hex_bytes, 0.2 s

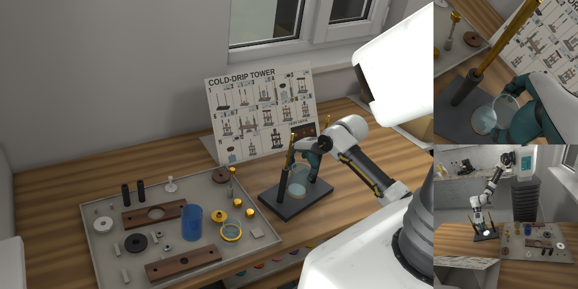R 277 722 854, -1 100 -2, -62 1 79, 53, tips 15 12 124, 24 80 126, 6 81 125, -10 43 56, -22 42 51. Base. Camera 825, 2 60 80, 100 -4 0

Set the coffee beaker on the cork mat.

7FC7F68327FB7F4800991800800800800800800800800800800800800800800800800800800
